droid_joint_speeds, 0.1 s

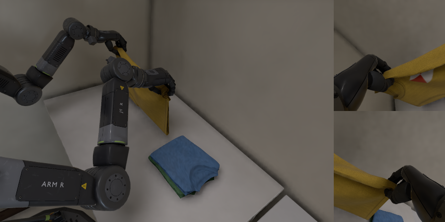R joints 47 8 -47 98 -7 -81 48, 586 -13 234, 43 0 -90, 90 0 43, 4, tips 16 40 123, 21 58 125, 4 60 125, -12 56 122, -28 57 109. L joints 28 17 8 105 19 -71 -3, 586 328 235, 43 -1 -90, -90 -1 -43, 3, tips 15 -41 123, 21 -59 125, 4 -60 125, -12 -55 122, -28 -56 109. Torso joints 339. Base. Camera 194 -532 682, 48 60 -64, 82 -57 8

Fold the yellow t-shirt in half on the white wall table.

[-0.19, 0.05, -0.07, 0.16, -0.13, 0.00, 0.08, 1.00, 0.000, 0.000, 0.000, 0.000, 0.000, 0.000, 0.000, 0.000, 0.000, 0.000, 0.000, 0.000, 0.000, 0.000, 0.000, -0.23, 0.00, 0.06, 0.18, 0.03, 0.05, 0.00, 1.00, 0.000, 0.000, 0.000, 0.000, 0.000, 0.000, 0.000, 0.000, 0.000, 0.000, 0.000, 0.000, 0.000, 0.000, 0.000, 0.000, 0.000, 0.000, 0.00]
